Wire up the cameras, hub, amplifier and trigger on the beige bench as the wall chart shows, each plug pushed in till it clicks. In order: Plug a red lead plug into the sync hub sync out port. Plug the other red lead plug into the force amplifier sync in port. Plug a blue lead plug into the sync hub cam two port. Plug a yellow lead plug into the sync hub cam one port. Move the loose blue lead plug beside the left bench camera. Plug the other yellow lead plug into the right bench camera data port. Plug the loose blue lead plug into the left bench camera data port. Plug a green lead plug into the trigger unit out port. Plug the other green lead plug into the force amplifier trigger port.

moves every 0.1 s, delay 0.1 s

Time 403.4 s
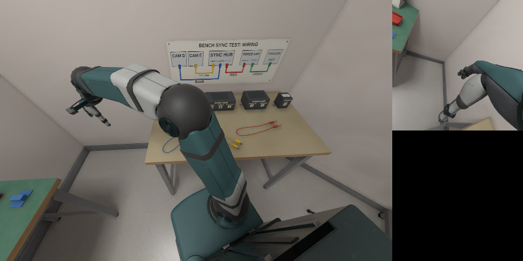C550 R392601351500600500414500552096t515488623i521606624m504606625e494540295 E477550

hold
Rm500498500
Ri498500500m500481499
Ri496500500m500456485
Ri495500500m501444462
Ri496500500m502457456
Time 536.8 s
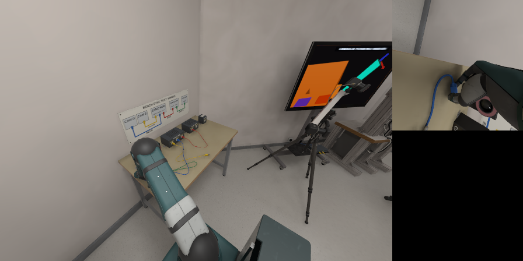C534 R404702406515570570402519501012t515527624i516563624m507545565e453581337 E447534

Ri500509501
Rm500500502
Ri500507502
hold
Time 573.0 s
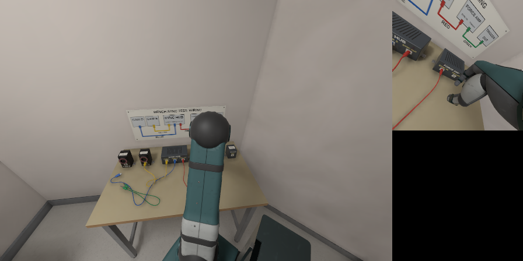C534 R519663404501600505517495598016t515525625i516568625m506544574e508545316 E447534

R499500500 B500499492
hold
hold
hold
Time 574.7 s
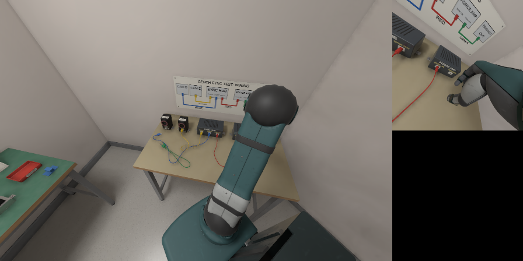C545 R581659388503600505551495586016t515525625i516568625m506544574e539540309 E468544

R482489506500496500500
R470482510501494500500
R461477514501492500500
R453473517501489500500
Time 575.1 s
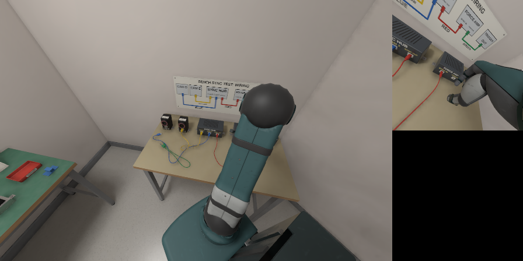C545 R572653390502600506545494589016t515525625i516568625m506544574e536539307 E468544

R448471519501488500500
R446469520502488501500
R444469520502488501500
R443469520501488501500
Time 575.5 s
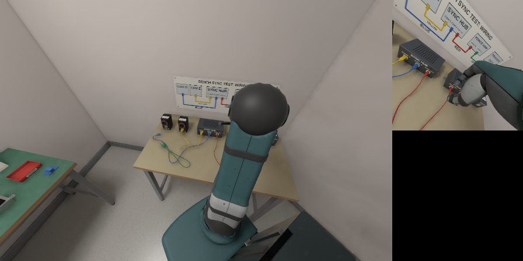C545 R554643397502600508531492595016t515525625i516568625m506544574e528536300 E468544

R443470520501488501500
R442472521501488501500
R440476522502488502500
R438483522502488502500
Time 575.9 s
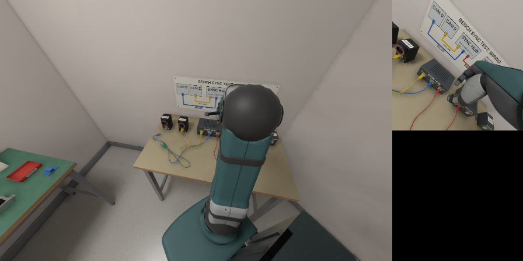C545 R529629405499600509512491599016t515525625i516568625m506544574e523534296 E468544

R436489522501488502500
R436496522501488501500
R436502522501488501500
R436510522502489502500
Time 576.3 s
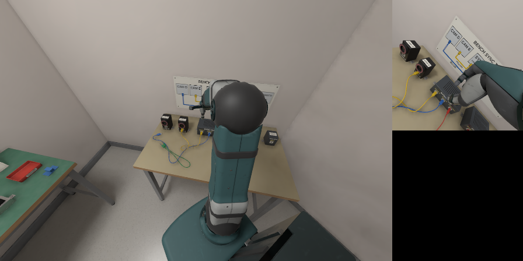C545 R505625414496599510495489599016t515525625i516568625m506544574e519535301 E468544

R437516522502490502500
R439522521502491502500
R441527520502491502500
R444532519501492502500
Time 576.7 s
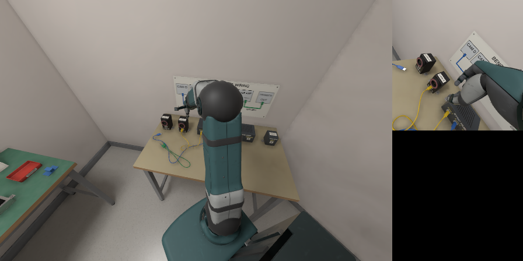C545 R480632423493599511482488598016t515525625i516568625m506544574e512540313 E468544

R446536518501493502500
R448539518501494502500
R450541517502494502500
R452543516502494502500
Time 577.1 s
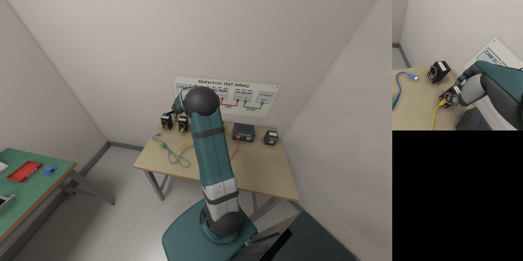C545 R459647430490599511472487595016t515525625i516568625m506544574e503550327 E468544

R453544516502494502500
R453544516501495502500
R453544516501495502500
R454544516501495501500
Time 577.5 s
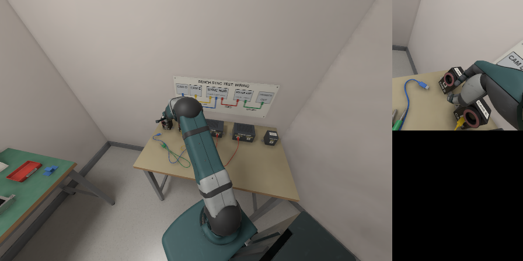C545 R439665436487599511465485593016t515525625i516568625m506544574e492565338 E468544

R455543516501496501500
R460540515501497502500
R465534512502497502500
R474525509
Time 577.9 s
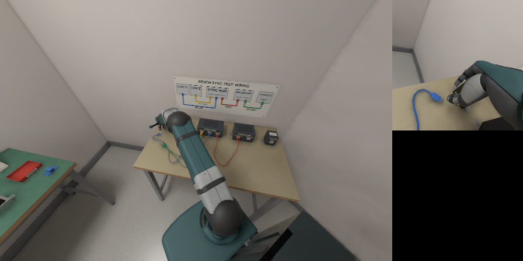C545 R423679442486598511460485590016t515525625i516568625m506544574e482585347 E468544

R482517506501499501500
R491510504
R497504501
hold
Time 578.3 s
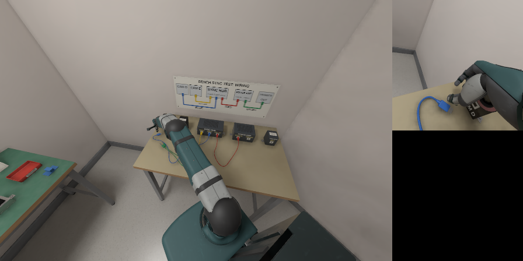C545 R415687445484598511458483589016t515525625i516568625m506544574e478597349 E468544

hold
hold
R503507493t500498499i499502500
R506513487501499500500
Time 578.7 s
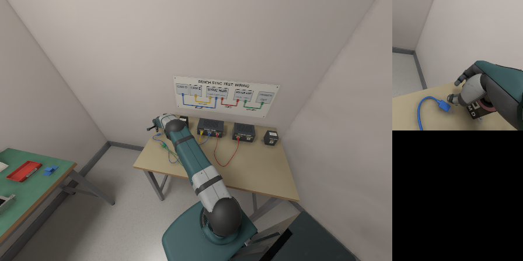C545 R415688444484598511459483589016t515525625i516568625m506544574e478597349 E468544

R507516486
R505517489500499499500
R503516494
R501514498
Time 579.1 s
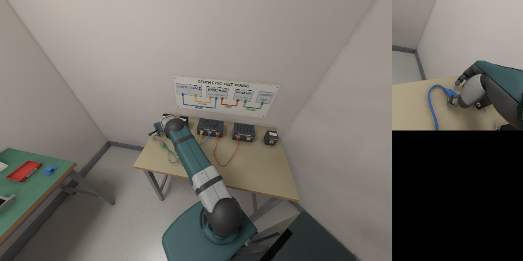C545 R418694439485598512457482589019t515523624i515570625m506544574e478595348 E468544

R500509500
hold
hold
Rt500504501i500495500
hold
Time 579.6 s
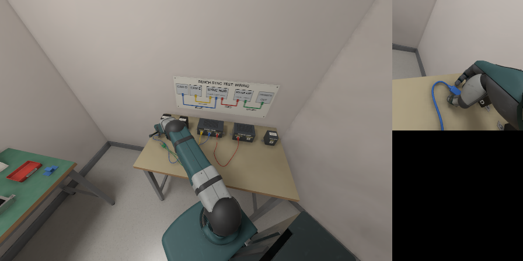C545 R418697439485598512457483589018t515523624i515570625m506544574e478598349 E468544

Rt500504500i500494500
Rt500506500i500494500
Rt500506500i500494500
Ri501494500
